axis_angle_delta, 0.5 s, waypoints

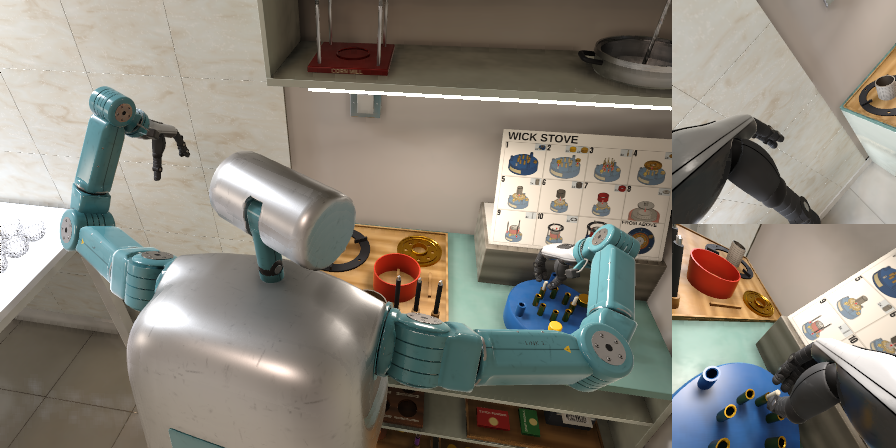R 540 -491 126, -1 0 -100, 79 61 0, 16, tips 15 32 124, 25 63 125, 7 63 125. L 432 449 357, 0 0 -100, -100 0 0, 96, tips 15 12 123, 21 -106 124, 4 -106 125. Base. Camera -368 -271 940, 74 26 -62, 32 -95 -2

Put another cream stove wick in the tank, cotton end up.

right position: 0.2 5.9 3.0; rotation: -0.08 -0.09 0.99 1.2; gripper: 2.0; thumb: 0.0 -0.3 0.0; index: 0.0 0.1 0.0; middle: 0.0 0.1 0.0
left position: 0.0 0.0 0.0
base: 0.0 0.0 0.0
